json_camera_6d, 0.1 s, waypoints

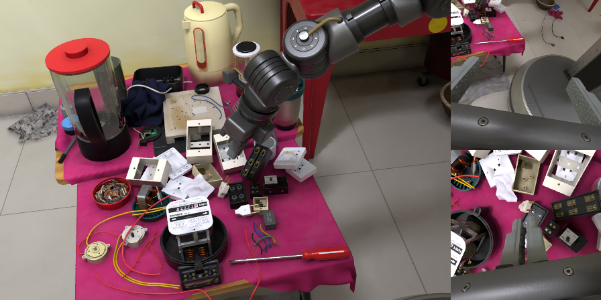R 20 1 1016, -28 59 76, 63 -49 60, 5. L 24 207 515, 43 -17 89, 90 18 -40, 110. Camera 808, -9 -75 -66
{"right": {"position": [0.020, 0.001, 1.016], "rotation": [-0.726, -0.646, 0.235, 0.629, -0.488, 0.605], "gripper": 0.005}, "left": {"position": [0.024, 0.207, 0.515], "rotation": [0.094, -0.968, -0.232, 0.898, 0.183, -0.400], "gripper": 0.110}}

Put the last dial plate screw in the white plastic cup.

{"right": {"position": [0.039, -0.018, 1.047], "rotation": [-0.659, -0.663, 0.354, 0.727, -0.443, 0.524], "gripper": 0.000}, "left": {"position": [0.024, 0.207, 0.516], "rotation": [0.093, -0.968, -0.232, 0.898, 0.183, -0.400], "gripper": 0.110}}
